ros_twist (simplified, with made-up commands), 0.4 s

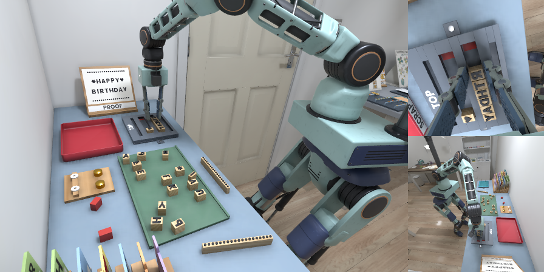R 549 -310 41, 1 0 -100, -96 -29 -1, 30. Base. Camera 546 547 427, -21 -85 -48, -98 19 9

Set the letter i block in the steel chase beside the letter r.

twist: {linear: {x: -0.010, y: 0.049, z: 0.065}, angular: {x: 0.00, y: 0.00, z: 0.08}}
gripper: {position: 0.030}
cmd_vel: {linear: {x: 0.000, y: 0.000}, angular: {z: 0.000}}
